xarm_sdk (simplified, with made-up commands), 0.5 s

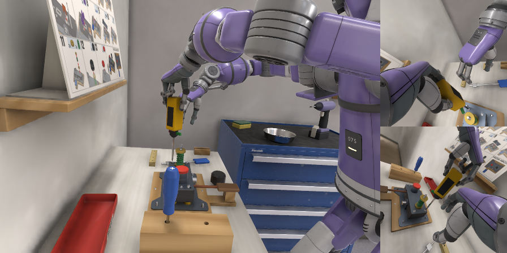R 429 -342 194, 15 14 -98, 71 67 21, 59, tips 15 10 124, 24 84 126, 6 85 125, -10 40 67. L 484 -246 267, 0 2 -100, -66 75 2, 35, tips 16 -21 124, 23 -71 125, 7 -71 125, -10 -43 56. Base. Camera 552 501 403, -16 -95 -26, -99 14 9
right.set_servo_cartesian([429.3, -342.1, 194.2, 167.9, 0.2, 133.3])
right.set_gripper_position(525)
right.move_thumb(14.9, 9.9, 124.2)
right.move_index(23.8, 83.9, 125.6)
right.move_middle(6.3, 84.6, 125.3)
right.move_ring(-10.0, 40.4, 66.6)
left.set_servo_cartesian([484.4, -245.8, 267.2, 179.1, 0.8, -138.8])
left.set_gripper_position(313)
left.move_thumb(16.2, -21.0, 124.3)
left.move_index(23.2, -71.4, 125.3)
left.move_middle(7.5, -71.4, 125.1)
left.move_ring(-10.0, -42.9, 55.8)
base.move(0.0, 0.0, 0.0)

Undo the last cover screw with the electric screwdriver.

right.set_servo_cartesian([429.1, -341.9, 194.1, 167.9, 0.2, 133.3])
right.set_gripper_position(529)
right.move_thumb(15.1, 9.6, 124.2)
right.move_index(23.8, 84.1, 125.6)
right.move_middle(6.2, 84.4, 125.6)
right.move_ring(-9.8, 40.5, 65.8)
left.set_servo_cartesian([484.0, -245.7, 254.5, 179.1, 0.7, -138.8])
left.set_gripper_position(182)
left.move_thumb(20.3, -65.0, 105.3)
left.move_index(21.0, -48.3, 118.0)
left.move_middle(5.8, -49.4, 116.1)
